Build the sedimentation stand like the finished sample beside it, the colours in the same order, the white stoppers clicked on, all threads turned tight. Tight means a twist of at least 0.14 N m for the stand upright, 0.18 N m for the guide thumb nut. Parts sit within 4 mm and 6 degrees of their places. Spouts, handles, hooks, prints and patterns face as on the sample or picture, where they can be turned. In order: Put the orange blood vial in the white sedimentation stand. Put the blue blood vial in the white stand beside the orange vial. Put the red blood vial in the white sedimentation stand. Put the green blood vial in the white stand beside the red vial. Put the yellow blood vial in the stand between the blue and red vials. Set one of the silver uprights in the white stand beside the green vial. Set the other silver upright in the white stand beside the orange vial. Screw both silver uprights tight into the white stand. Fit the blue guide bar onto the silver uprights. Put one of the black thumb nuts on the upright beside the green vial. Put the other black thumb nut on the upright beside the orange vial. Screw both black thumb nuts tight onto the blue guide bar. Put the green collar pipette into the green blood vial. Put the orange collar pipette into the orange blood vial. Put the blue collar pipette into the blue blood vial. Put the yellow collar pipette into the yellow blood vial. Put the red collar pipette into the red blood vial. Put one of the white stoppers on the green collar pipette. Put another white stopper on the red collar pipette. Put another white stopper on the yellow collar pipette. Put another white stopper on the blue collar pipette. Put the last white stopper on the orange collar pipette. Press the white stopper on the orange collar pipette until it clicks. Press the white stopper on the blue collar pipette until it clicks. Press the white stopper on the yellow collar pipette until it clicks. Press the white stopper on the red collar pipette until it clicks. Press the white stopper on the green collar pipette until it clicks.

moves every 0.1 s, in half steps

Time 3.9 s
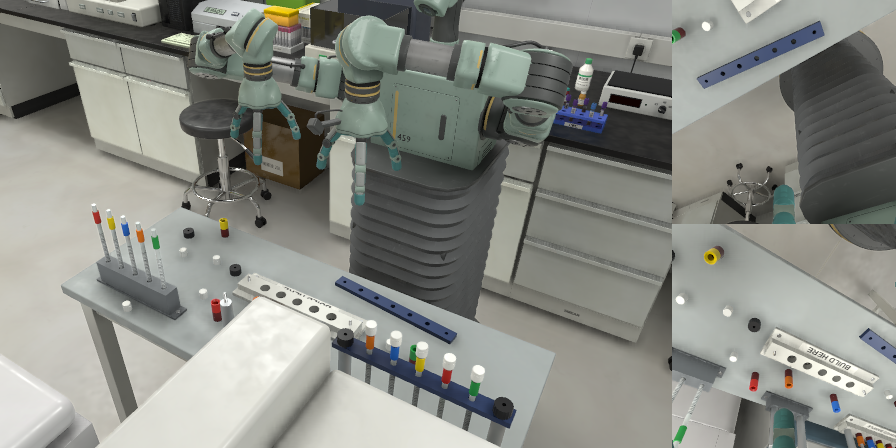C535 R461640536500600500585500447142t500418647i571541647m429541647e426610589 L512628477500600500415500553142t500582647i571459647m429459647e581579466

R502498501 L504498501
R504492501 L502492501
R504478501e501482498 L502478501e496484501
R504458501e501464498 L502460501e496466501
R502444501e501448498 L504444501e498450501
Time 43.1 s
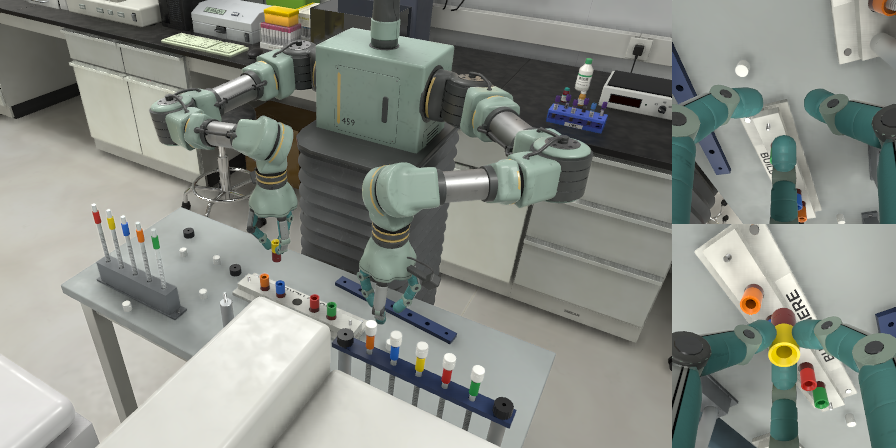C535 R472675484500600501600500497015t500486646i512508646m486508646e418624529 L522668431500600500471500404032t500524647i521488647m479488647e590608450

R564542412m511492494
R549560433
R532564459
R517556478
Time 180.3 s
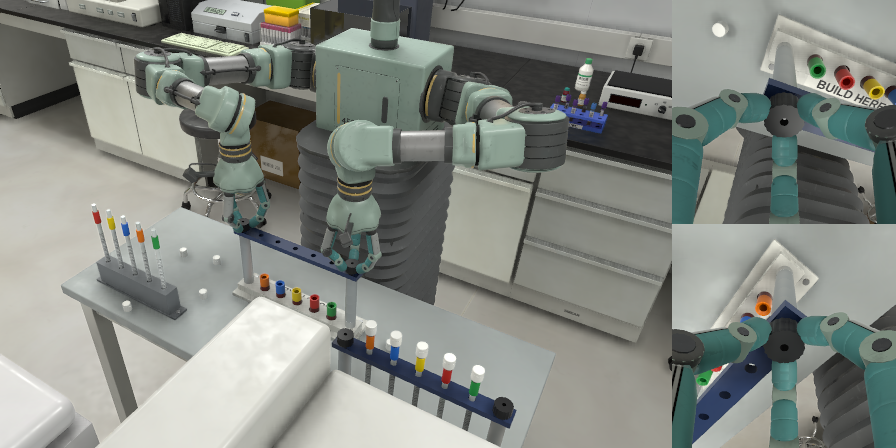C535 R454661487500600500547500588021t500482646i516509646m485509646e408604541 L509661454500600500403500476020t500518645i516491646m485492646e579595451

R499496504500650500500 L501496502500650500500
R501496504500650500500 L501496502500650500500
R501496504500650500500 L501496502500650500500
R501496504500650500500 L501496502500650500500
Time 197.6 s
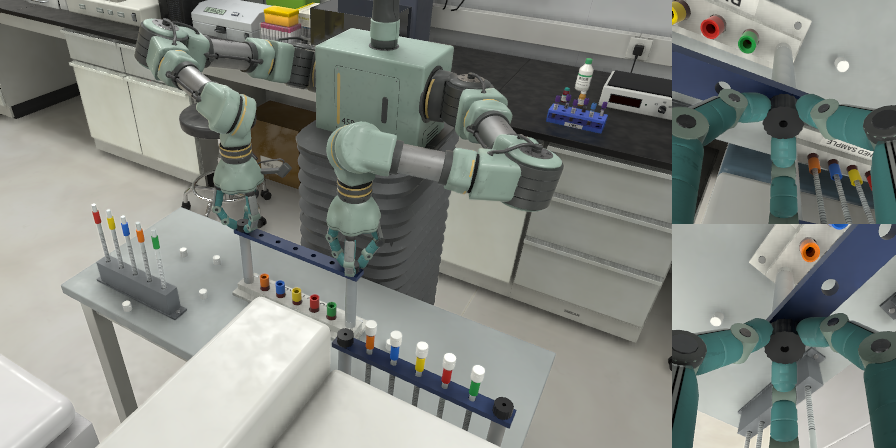C535 R454662487500600500462500407019t500483646i515509646m485509645e412589542 L509662454500600500594500534019t500517645i516491646m485491645e578611449

R501494502498586501500 L501496502500586500500t500471481
R501494502498620501500t500539469e493520498 L501496502500622500500
R501494502498638501500 L501496502500638500500i466523469m537519470
R499494502500644500500 L501496502500644500500
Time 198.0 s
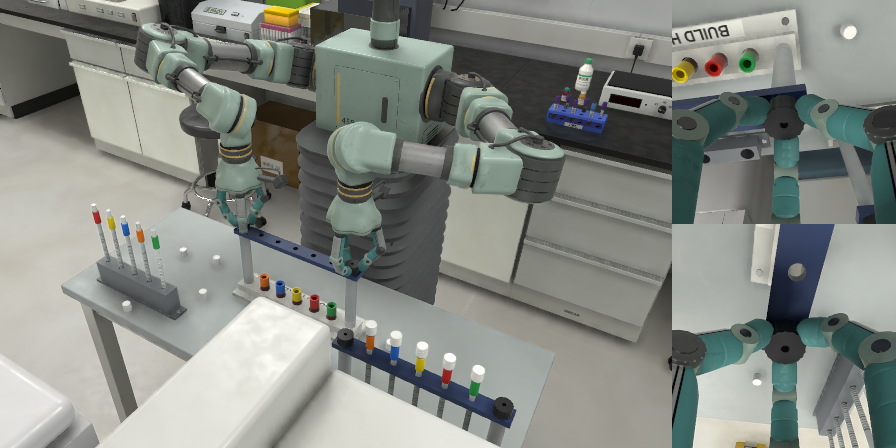C535 R454662487500600500416500446019t500484645i515509646m485509645e411591542 L509662454500600500596500474019t500517645i514490646m484492645e579608449

R499494502500646500500 L501496502500646500500t500469480i465524467m539519467
R499494502500646500500 L501496502500646500500t500471482i466523470m537518470
R499494502500646500500 L501496502500646500500i466524470
R499494502500646500500 L501496502500646500500t500470480i464525467m539519467
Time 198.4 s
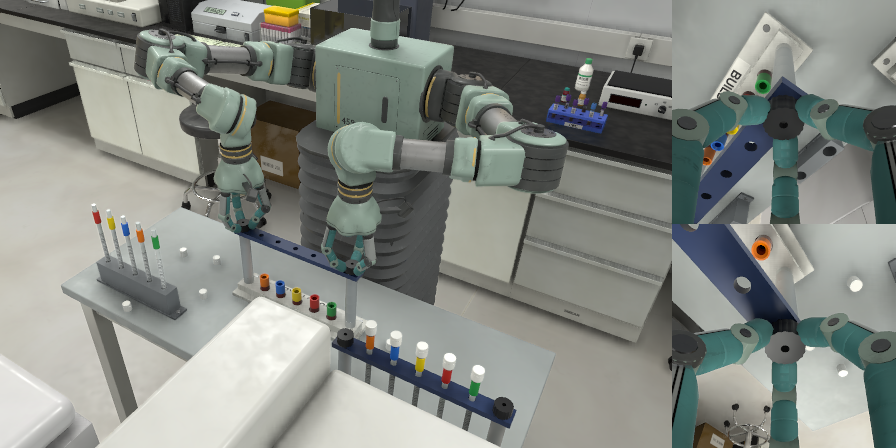C535 R454662487500600500402500520019t500484645i515509646m485509645e410594542 L509662454500600500550500413019t500517645i514490646m484492645e579604450

R499494502500646500500 L501496502499646498500t500471482i466524470m537518470
R499494504500646500500 L501496502498648501500t500470480i465525467m539519467
R499494504500646500500 L501496502498648501500
R499494504500646500500 L501496502500648500500t500466476i461526460m542521461
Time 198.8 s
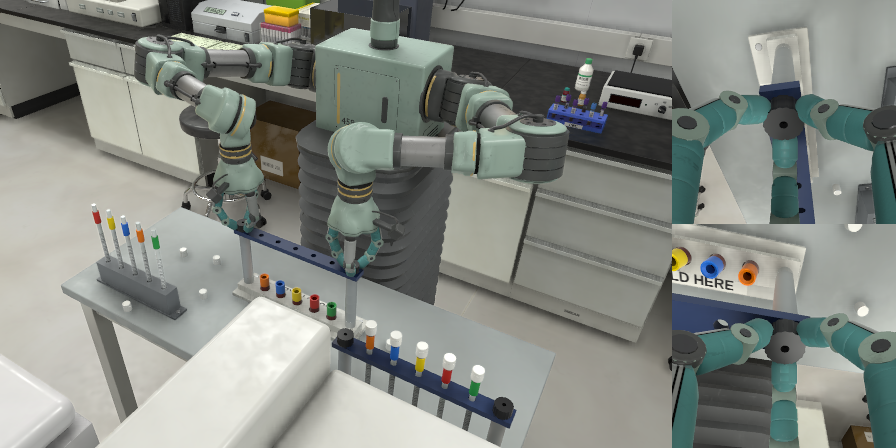C535 R454662487500600500445500583019t500484645i515509646m485509645e409597541 L509662454500600500473500404019t500517645i514490646m484492645e579600450

R499494504500646500500 L501496504500646500500t500463471i458528453m545523454
R499494504500646500500 L501496504499646498500t500462469i457528450m546523450
R501494504500646500500 L501496504500646500500m546523451
R501494504500646500500 L501496504500648500500t500462470
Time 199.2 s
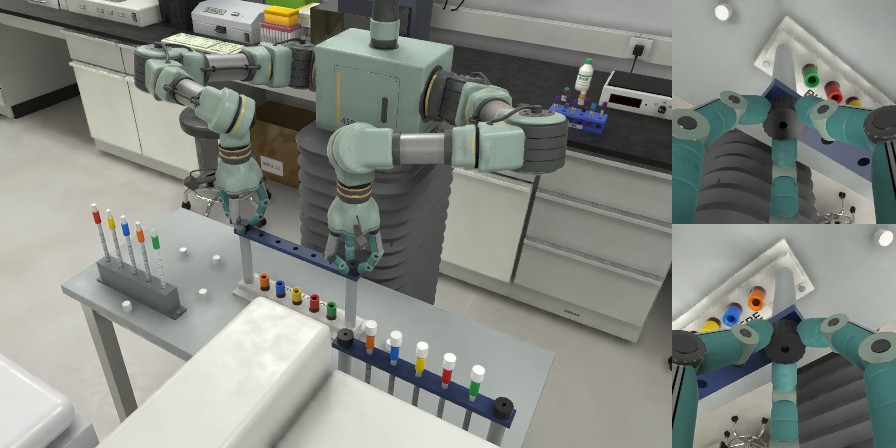C535 R454662487500600500520500598019t500484645i515509646m485509645e409601541 L508662454500600500413500451019t500516645i514490645m484491645e579596451

R501494504500646500500 L501496504500648500500
R501494504500646500500e498536494 L501496504500648500500
R501494504500646500500 L503496503500646500500
R501494504500646500500 L502496501500646500500
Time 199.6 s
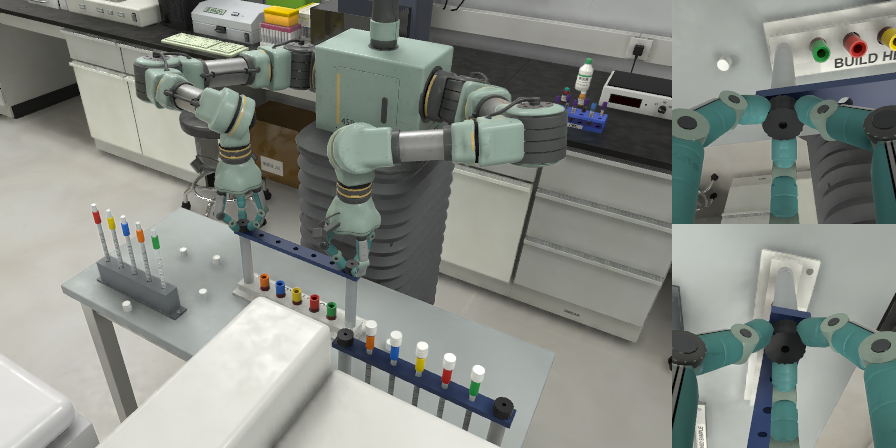C535 R454662487500600500583500555019t500484645i515509646m485509645e408606541 L508662454500600500404500527019t500516645i514490645m484491645e578594452

R501494504500646500500 L502496501500646500500
R501494504500646500500 L502496501500648500500
R501494504500644500500 L502496501500648500500
R501494504500626500500 L502496501500648500500
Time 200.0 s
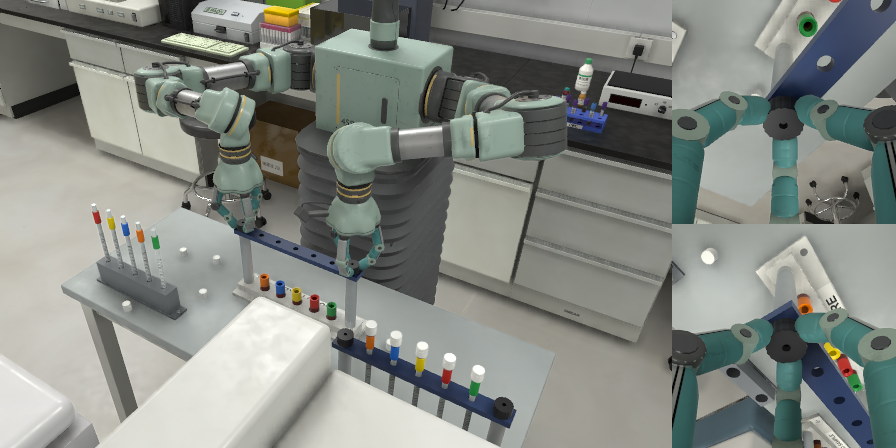C535 R454662487500600500598500482019t500484645i518506646m488513645e408611540 L508662454500600500451500587019t500517645i514490645m484492645e578591452

R504494505500606500500i453477450m540471452 L502496501500644500500i458529451
R503494503500588500500i452480450m538467453 L502496501500626500500
R505494503500574500500t500537471i451488453m535464453 L502496501500606500500i461531451m548520450
R506494505500552500500i451491454m533461452 L504496501500588500500i463533452m549518451
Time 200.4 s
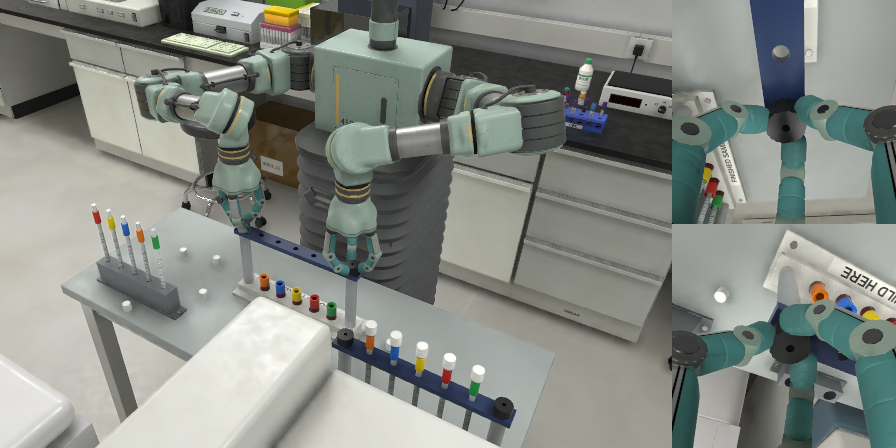C535 R453662487500600500578500438020t500486644i519495643m496519643e408614540 L508662454500600500516500599019t500517645i508486644m480497645e578589453

R507492504t501536471i450494455m530459452 L506494500500576500500t499462470m551515450
Rt501536471i450496455m529457451 L506494500500554500500t499462470i467535453m552514450
Rt501535472i449497455
Rt502535472i449498455m528456450 L506494498499514502500t499463470i468537453
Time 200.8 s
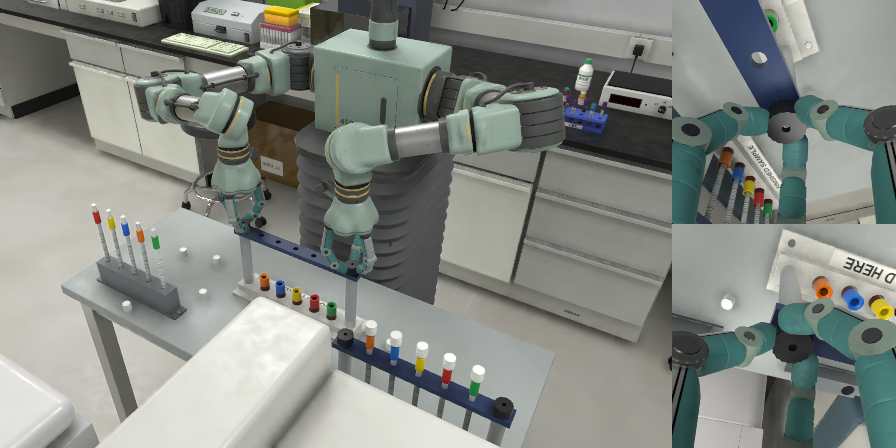C535 R453662487499600500572500431019t500487644i519494643m496519643e408615540 L508662454501600500542499591019t500516645i507486644m479498645e577588453

Rt502535472i448500455m528455449 Lt499463470m553513449
Rt502535472i448501455m528454448 Lt498462470i468538453m553512449
Rt502535472 Lt498462470m554512449
R511492503499502498500t503535472 Lt498462470m554511449
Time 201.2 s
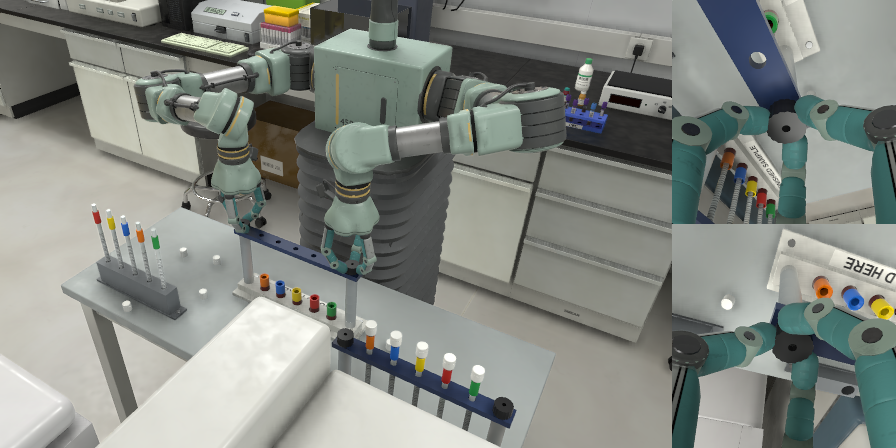C535 R453662487499600500572500431019t500487644i519494643m496519643e408615539 L508662454500600500543500590019t500517645i508487644m480497645e578588453

R511492503499520498500t503535472i447501455 Lt498462470i469539452
R512492505499542498500t503535472 Lt498462470
R512492505500558500500t503535472 Lt498462470i469540452m554510449
R512492505500564500500t503535472i447503455m525454450 Lt498462470
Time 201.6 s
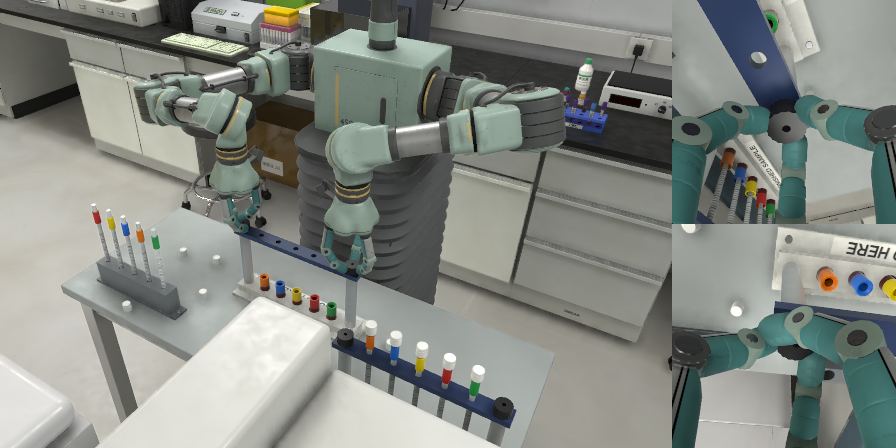C535 R451663487499600499554500416016t500492641i507485636m505521639e408617540 L508662454501600500542499591019t500517645i508487644m480497645e578588453

R518490505501548498500i463498467m526463459 Lt497462470i469540451m555509448
Rt500529476i466500470m521463462 Lt497462470i470541451
Lt497462470
Lt497462470
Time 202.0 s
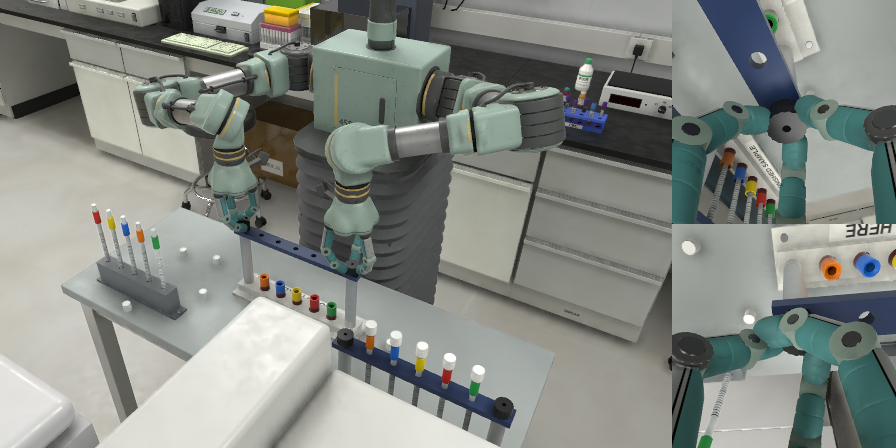C535 R451663487499600500539500408016t500492641i507484636m509520638e408618539 L508662454501600500542499591019t500517645i508487644m480497645e578588453

Lt497462470
Lt497462470i470541452
R528492509499498498500i465500468m518465466 Lt497462470
R528492509499510498500 Lt497462470
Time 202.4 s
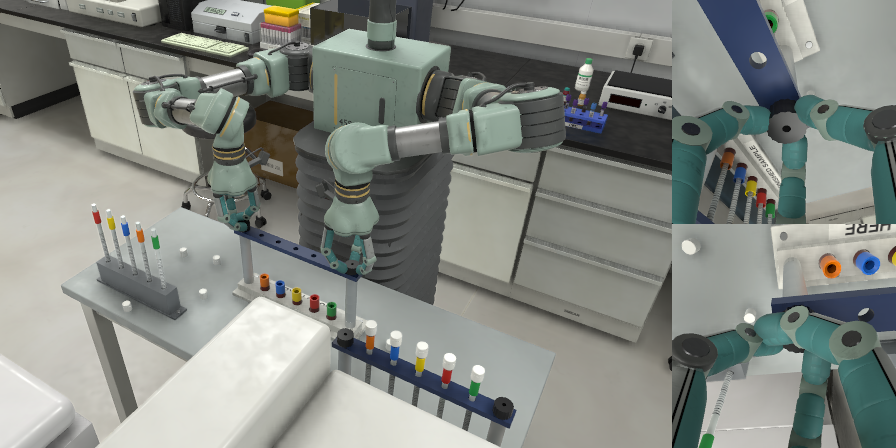C535 R451662487499600500537500407016t500492643i509484636m509519637e408618539 L508662454501600500542499591019t500517645i508487644m480497645e578588453

R528492509499522498500 Lt496462470
R528492509501522498500 Lt496462470i470541453
Rt500530474 Lt496462470
Lt496462470
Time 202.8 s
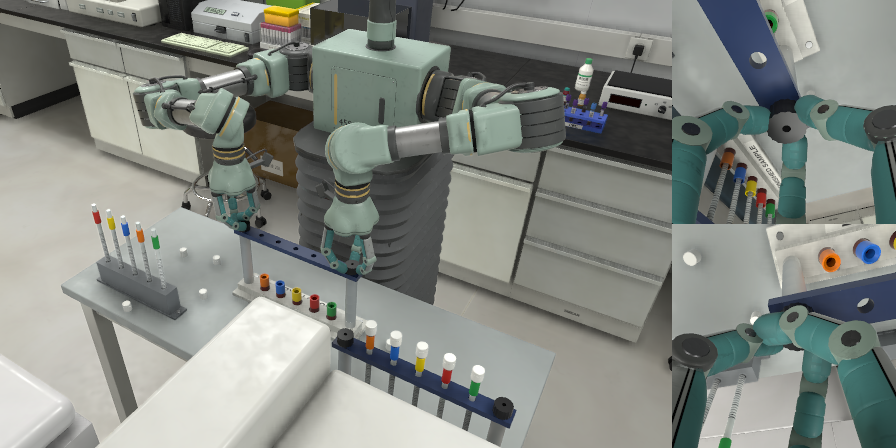C535 R450662487499600500526500403017t500492643i509483636m511518636e408618539 L508662454501600500542499591019t500517645i508487644m480497645e578588453

Lt496462470
Lt496462470
Lt496462470
Rt500529476i465500468m516468468 Lt496462470
Rt500521483i472503480m510471479 Lt496462470
Rt500503495i491514499m493483498 Lt496462470
Rt500486503i510525509m474496509 Lt496462470
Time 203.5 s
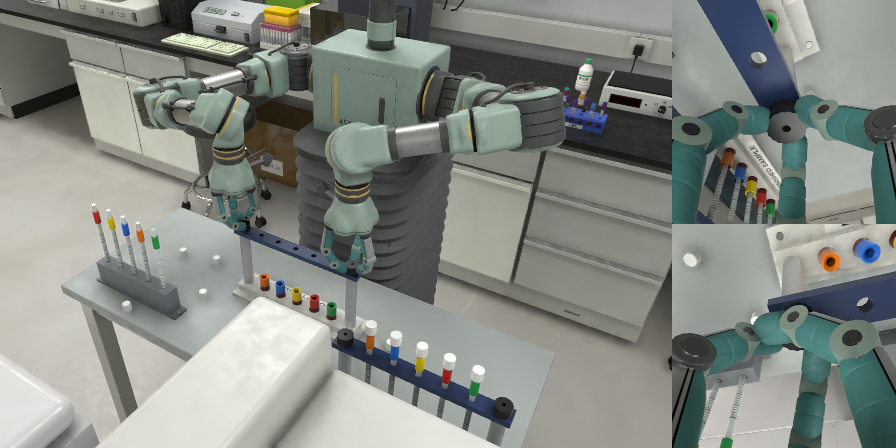C535 R451662487499600500526500403017t500490643i510484636m510519637e408618539 L508662454501600500542500591019t500517645i508487644m480497645e578588453

Rt500485503i514527510m467499510 Lt496462470
Rt500485504i514527510m465498510 Lt496462470
Ri514526510m471497507 Lt496463470
Rt500497500i511518505m484495502 Lt496463470i467542449m553511447
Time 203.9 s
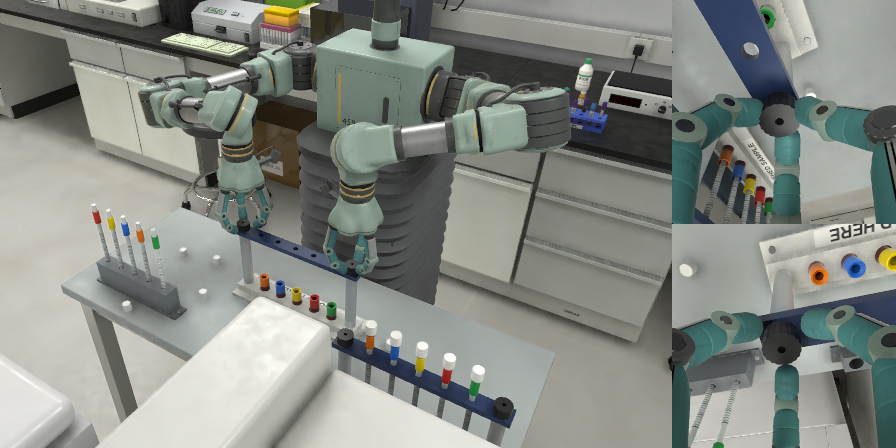C535 R455661487500600500527500404039t500475646i523511647m473516648e409619538 L510662454500600500542500591017t500516644i515486646m487495644e578588453

Ri502506501m500496500 Lt496464471i463542447m548511451
Rt500500501i498500499m507497499 Lt496464471m547510453
R497498503498492501500i496497499 Lt496464471
R499498502498456501500 Lt496464471
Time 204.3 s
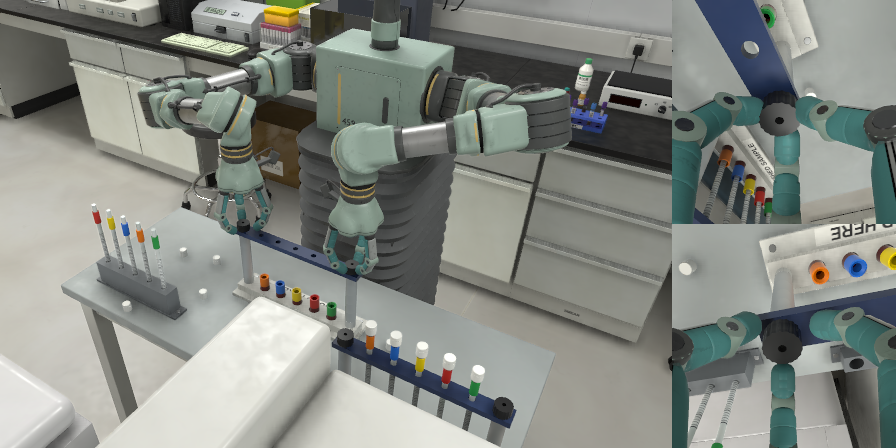C535 R454662487500600500529500404037t500475647i523514647m476513647e409619538 L510662454499600500542500591017t500516644i515486646m487495644e579589453

R499498502498412501500 L495496504t496464472
R499498502500376500500 Lt496464472
R499498504500360500500 Lt496464472
R499498502500354500500e497470505 Lt496464471
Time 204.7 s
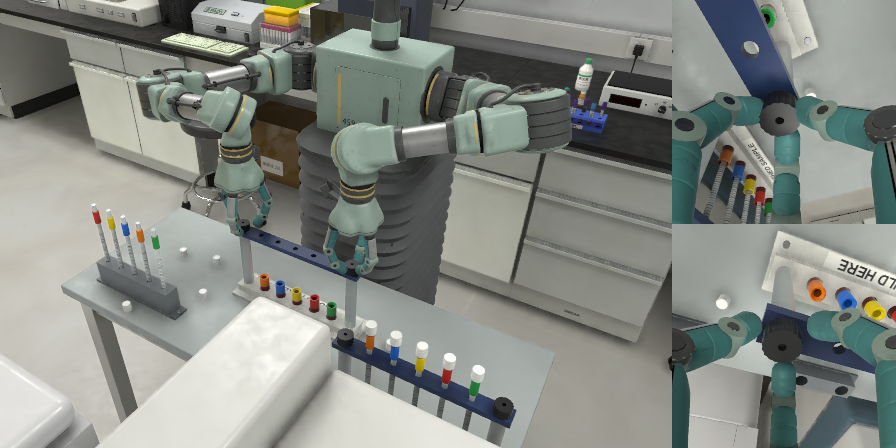C535 R454662487500600500579500439036t500475647i522513647m477513647e408615539 L510662454499600500542500591017t500516644i515486646m487495644e579589453

R499498502500360500500 Lt496464471i462541446
R499498502500396500500 Lt496464471
R499498502500438500500 Lt496464471
Lt496464471
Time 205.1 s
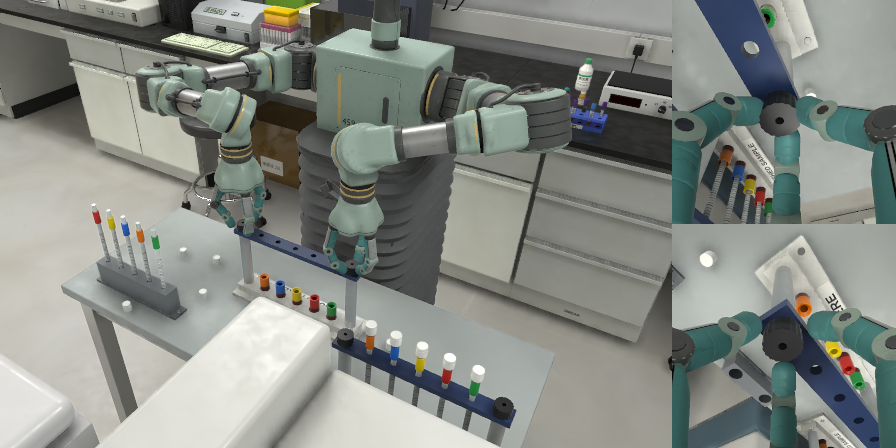C535 R454662487500600500599500489036t500475647i522513647m477513647e408611540 L510662454499600500542500591017t500516644i515486646m487495644e578589453

Lt496464472
Lt496464472
Lt496464472
Rt500506500i496498500m504498500 Lt498471481i461536453m543510462
Rm505497500 Lt499489495i482516489m516505492
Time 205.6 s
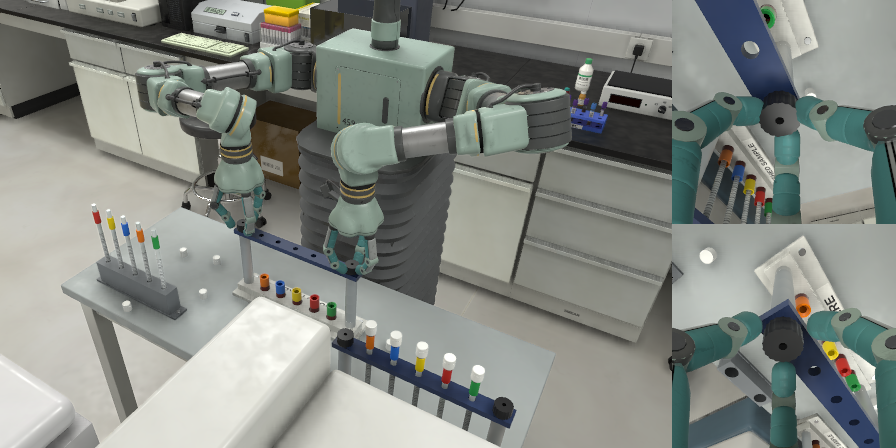C535 R454662487500600500600500491034t500476647i522513647m478513647e408611540 L510662454499600500543500591017t500516644i515486646m487495644e578589453

Rt500506500i496497500m505497500 Lt500501500i500500501m500499500
Rt500502500i496497500m505497500 L495496504499502498500t500502500i502499500m499498500
Rt500501499i496497500m505497500 Lt500502499i504499500m499497499
Ri495498500m505497500 Lt500503499i505499500m499497499
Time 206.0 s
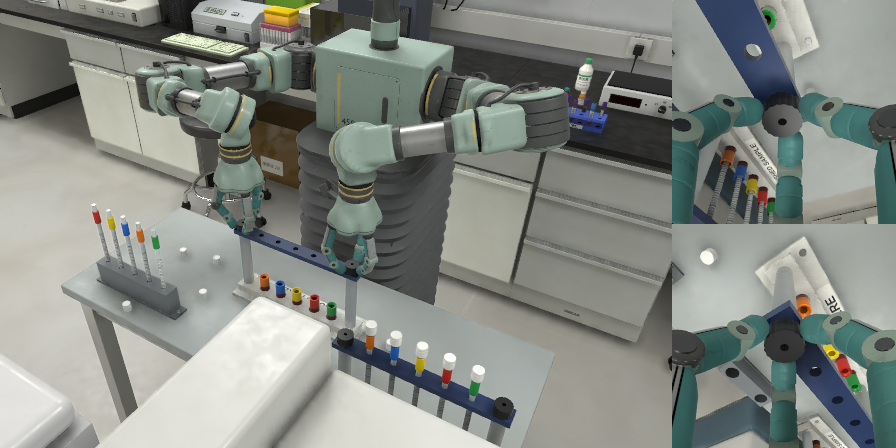C535 R454662487500600500600500491024t500480647i518510647m483510647e408611540 L509662454500600500544500590024t500520645i516485647m482495645e578588453

Rt500511495i489494494m512493494 Lt500507500i507499500m495493500
Rt500528484i469483477m531482476 Lt500508502i506501500m494491501
R499498504t500540471i457475455m543475453 Lt500505502
Rt500542467i455474449m545474447 Lt500501501m497497501
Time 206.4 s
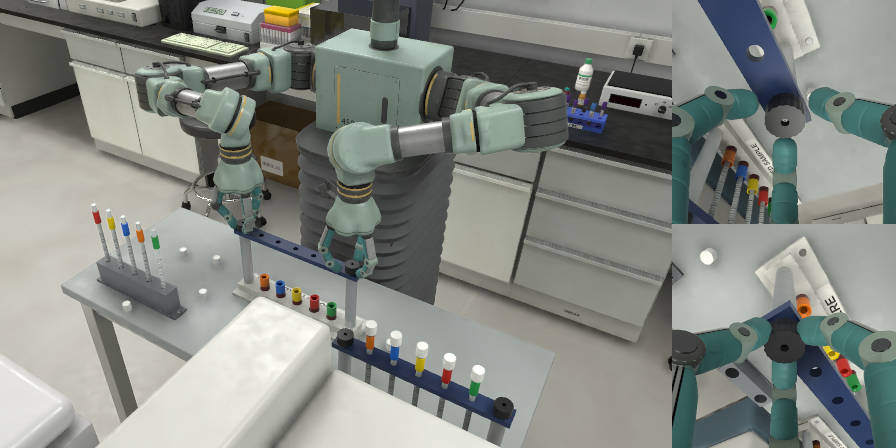C535 R454662487500600500600500491019t500483646i516509646m485509646e408611540 L509662454500600500544500590038t500527646i522485647m477487646e578588453

R501496504500504500500 Li501501500
R501494504500518500500t500540468m544473449
R501494504500534500500
R501494504500546500500
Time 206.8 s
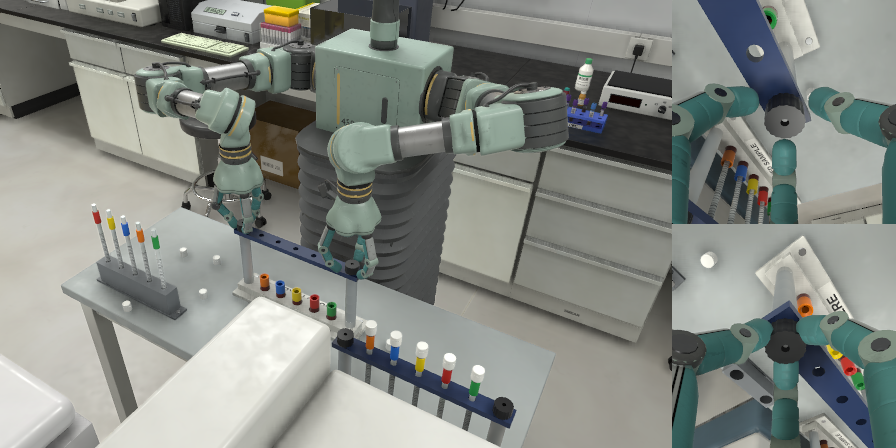C535 R454662487500600500599500484019t500483645i517508646m486510646e408611540 L509662454500600500544500590038t500527646i523486647m476486646e578588453

R501494504500552500500
R502494506500556500500
R502494506500554500500i452479450m540470450
R504494507500540500500i451481449m538468451
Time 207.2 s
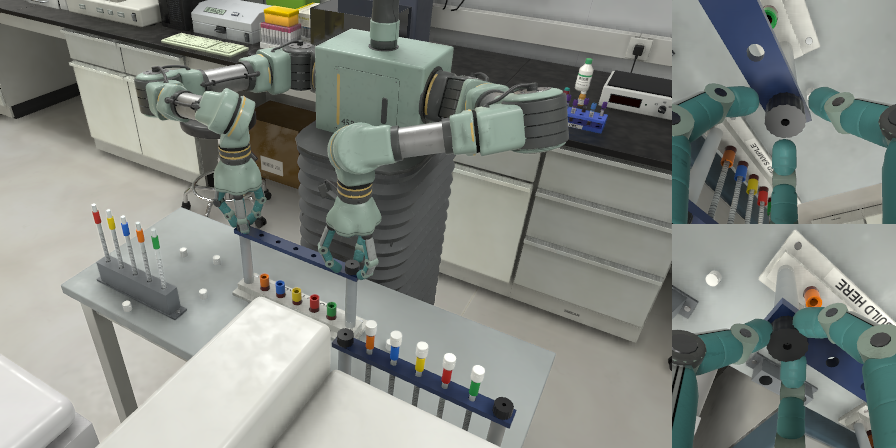C535 R453662487500600500591500458020t500484645i521503646m492513645e408613540 L509662453500600500543500590038t500527646i523486647m476486646e578588453

R505494509500524500500
Ri449483448m535465451
R504494505t501539469i450485450m535464451
hold
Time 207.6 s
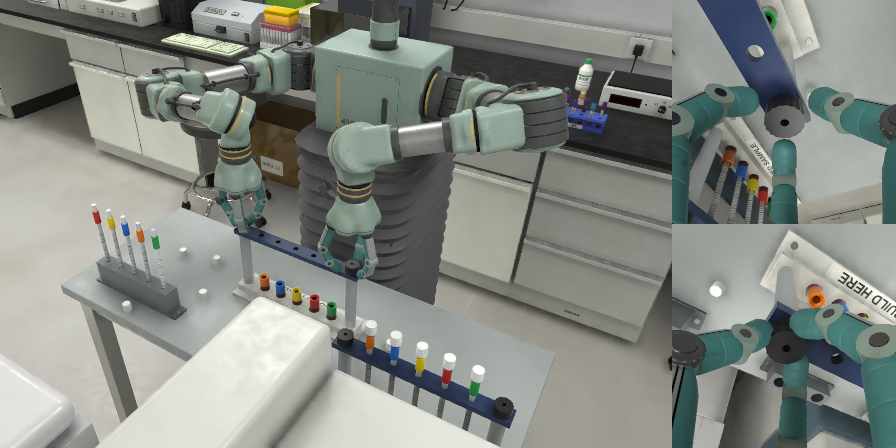C535 R454662487499600500586500449019t500484645i519502645m491515645e408614540 L509662454500600500543500590038t500527646i523486647m476486646e578588453

Rt501539469m535463450
R503494503500502500500t501538472i451487454m534462453
R503494503500510500500t501534477i454491462m529462460
R503494503500516500500t501531480i456493467m526463465
R503494503499516498500t502529482i457496470m524463468
Rt502528484i459497473m522462470
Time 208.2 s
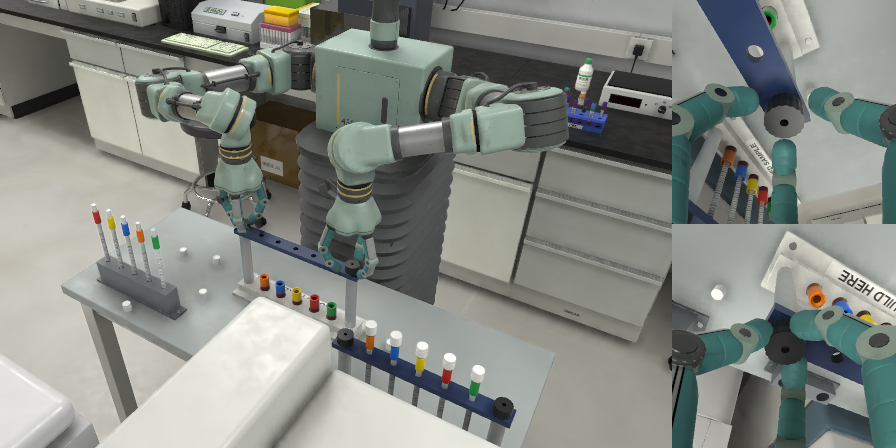C535 R454662487499600500583500444019t500483645i518503645m489515646e408614539 L509662454500600500543500590038t500527646i523486647m476486646e578588453

Rt502527484i460499475m521462471
R501494502500504500500t502526485i461500476m521462472
Rt502526485i462501477m521462472
Rt502525486i463501478m521463473
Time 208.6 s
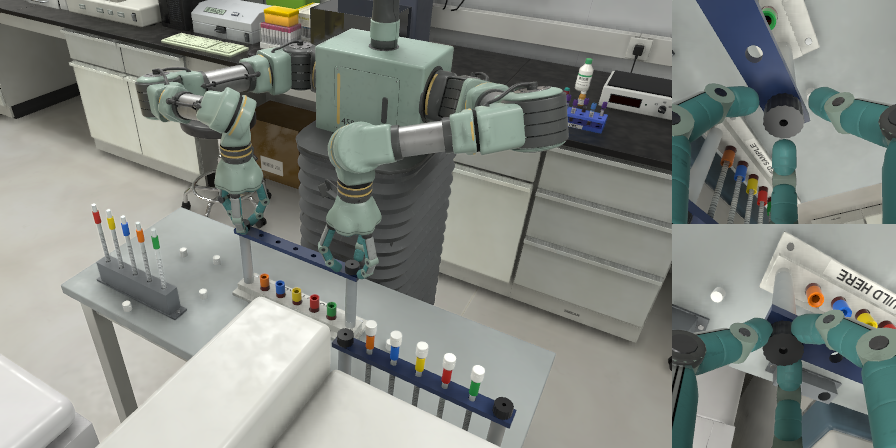C535 R454662488500600500582500443020t500483646i516506645m484511647e408614539 L509662454500600500543500590038t500527646i523486647m476486646e578588453

Rt501519490i471498484m521473480
Rt500503498i491497496m508509500
Rt500493503i506495501m495525511
Rt500491503i508497501m494524510
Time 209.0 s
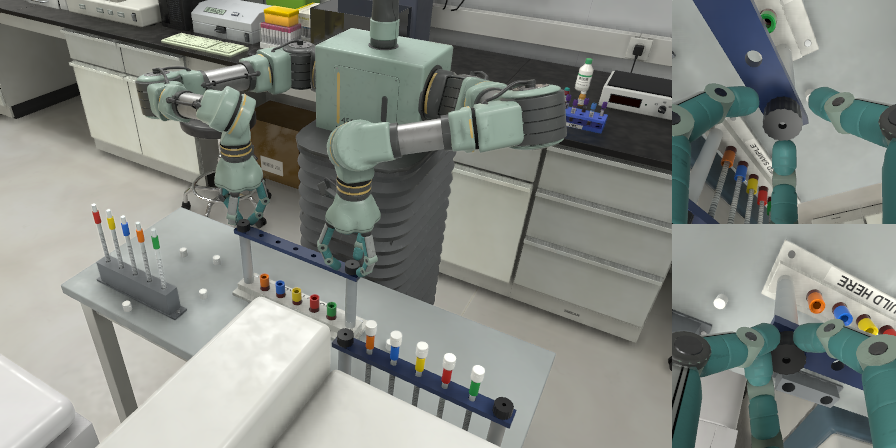C535 R454662489500600501581500442015t500487644i513509645m488487638e408614540 L508661454500600499544500590038t500527646i523486647m476486646e577588453

Rt500492502i506499500m492524509
Rt500493500i503500499m491523508
Rt500493500i504504499m485528508
Rt500494500i503506499m489520503
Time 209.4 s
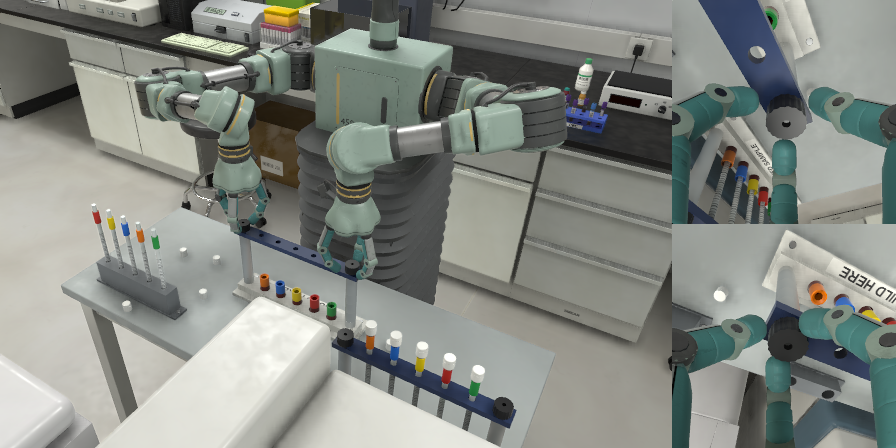C535 R454662487500600500581500442029t500477646i522508646m480510646e408614539 L508662454500600500543500590038t500527646i523486647m476486646e578588453

Ri503507501m494509501
Ri501503501m499500500
R499496504m503496500 L499494504
R499480502m503495499 L499478502
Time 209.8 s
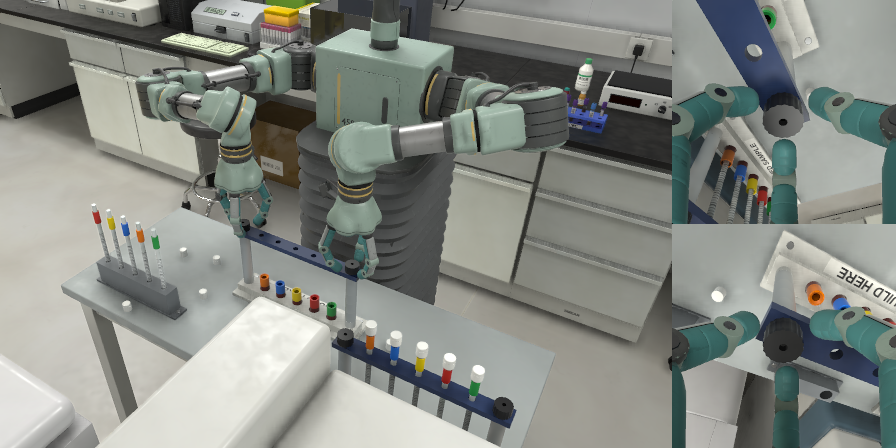C535 R454662487500600500581500442041t500473646i524514646m475517647e408614539 L509662454500600500543500590038t500527646i523486647m476486646e578588453

R496460499500498500500 L504458501500498500500
R477442494500486500500 L524436491500490500500
R456438486500472500500 L550428479500480500500e549460519
R434442480500460500500 L581450464500470500500
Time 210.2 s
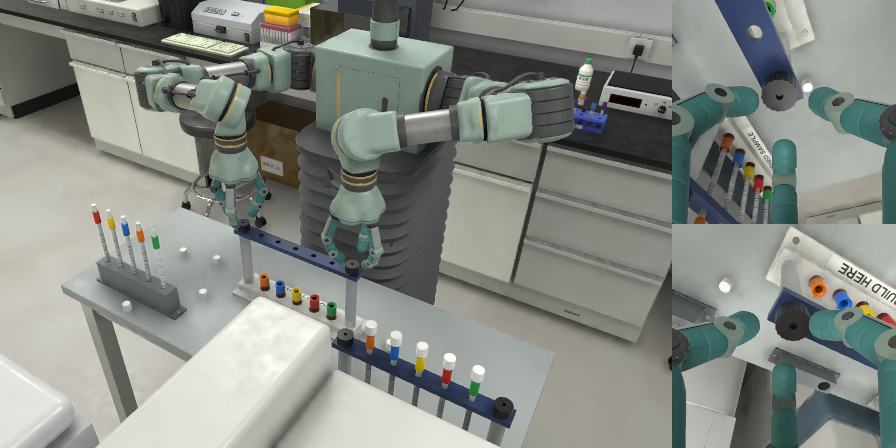C535 R451655486500600500584500446038t500473646i524514646m477514646e408609540 L511654452500600500540500592038t500527646i523486647m476487646e581584455

R422450475500454500500 L601484454500466500500
R415460473500452500500 L612522448500464500500
R412466470498452501500 L614546448500464500500
R409474468498452501500 L610564449500462500500
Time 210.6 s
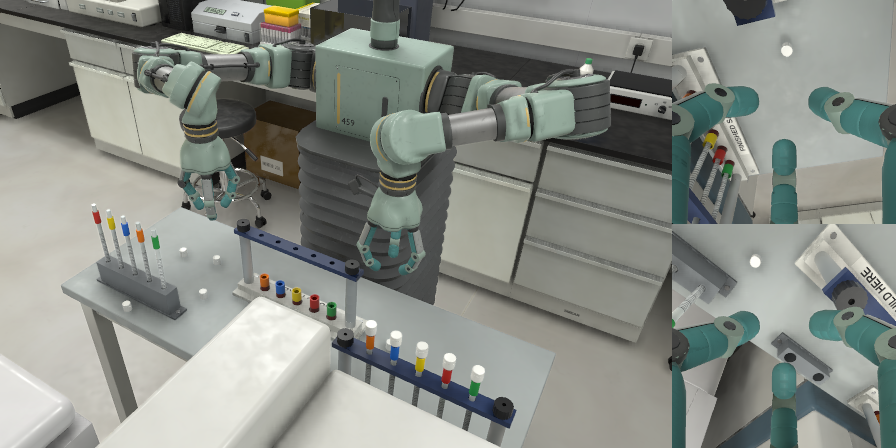C535 R439648482500600500595500469038t500473646i524514646m477514646e407601544 L527654445500600500522500598038t500527646i523486647m476487646e596586457

R407478469498452501500 L605574453500462500500
R406484471500452500500 L598584457500462500500
R408490471499452502500 L590590459499464498500
R415502473499454502500 L577592465499466498500
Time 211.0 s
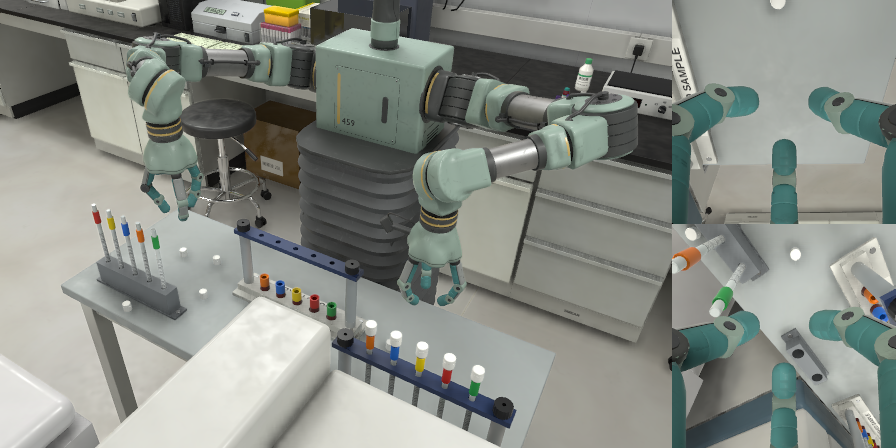C535 R426646477501600500600499491038t500473646i524514646m477514646e407597544 L542665438499600500504500600038t500527646i523486647m476487646e609595459

R424512476499460502500 L563588473498470499500
R443522483500470500500 L543574483498478501500
R462528490500480500500 L524558491
R479522498 L512536499
